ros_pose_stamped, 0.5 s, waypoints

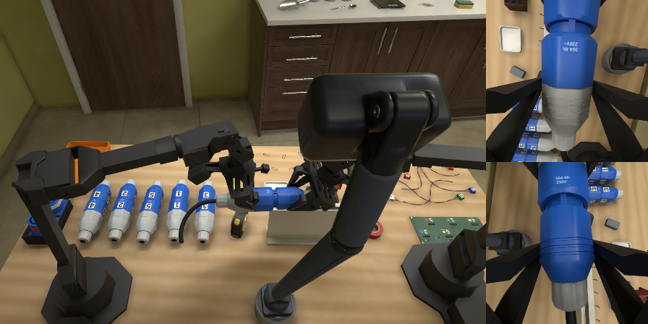R 175 -45 220, 6 55 -83, 100 -2 5, 52. L 176 55 231, 2 -25 -97, -100 2 -3, 57. Camera -326 113 836, 72 -5 -70, -6 -100 2
right_pose: {position: {x: 0.1746, y: -0.0449, z: 0.2201}, orientation: {x: -0.680, y: -0.675, z: -0.223, w: 0.181}}
right_gripper: {position: 0.0516}
left_pose: {position: {x: 0.1759, y: 0.0548, z: 0.2308}, orientation: {x: 0.693, y: -0.710, z: 0.097, w: 0.080}}
left_gripper: {position: 0.0567}

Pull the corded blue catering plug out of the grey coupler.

right_pose: {position: {x: 0.1711, y: -0.0394, z: 0.2242}, orientation: {x: -0.679, y: -0.672, z: -0.228, w: 0.188}}
right_gripper: {position: 0.0660}
left_pose: {position: {x: 0.1719, y: 0.0484, z: 0.2314}, orientation: {x: 0.691, y: -0.711, z: 0.102, w: 0.086}}
left_gripper: {position: 0.0471}
